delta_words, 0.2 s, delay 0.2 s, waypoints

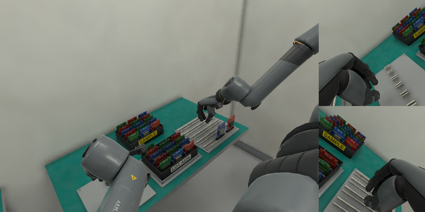R 158 523 727, -5 100 5, -63 -7 77, 8, tips 16 35 123, 25 59 125, 6 59 124, -13 40 67. L -196 466 388, -5 100 6, 63 8 -77, 10, tips 16 -34 123, 25 -60 124, 6 -60 124, -13 -40 67. Camera 643, -5 52 86, 100 9 0

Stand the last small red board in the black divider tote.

R right 96 away 40 tipnear 1 ccw 1 close 1t500499500i500500500m500499500r500500500 L right 0 tipaway 0 close 1t500500500i500501500m500500500r500500500
